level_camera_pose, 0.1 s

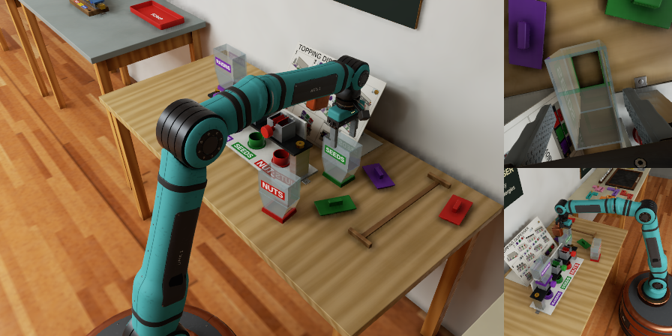R 253 841 1141, 0 100 0, -79 0 -62, 74. Base. Camera 1000, -2 64 77, 100 4 0
R563710535500600500421500438074 B500500500

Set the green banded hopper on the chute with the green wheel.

R563716535500600500421501438074
